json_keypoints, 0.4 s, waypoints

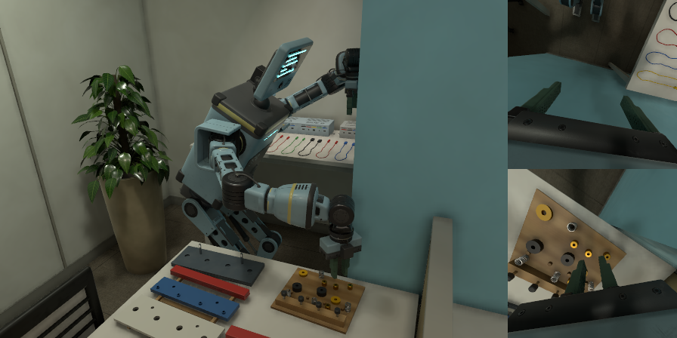R 583 -500 819, 0 0 -100, 73 68 0, 24. L 477 166 1146, 0 0 -100, 0 100 0, 110. Base. Camera 765 -1444 1547, -39 84 -38, 91 41 -5
{"right": {"points": [582.4, -500.5, 938.7, 566.7, -515.3, 818.6, 599.1, -484.9, 818.8]}, "left": {"points": [476.6, 166.2, 1265.7, 476.5, 231.2, 1145.7, 476.6, 101.2, 1145.7]}, "base": [0.0, 0.0, 0.000]}

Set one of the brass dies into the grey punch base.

{"right": {"points": [574.5, -503.6, 906.2, 558.7, -518.4, 786.1, 591.1, -488.0, 786.4]}, "left": {"points": [475.6, 166.3, 1266.1, 475.5, 231.3, 1146.1, 475.6, 101.3, 1146.1]}, "base": [-0.2, 0.0, 0.000]}
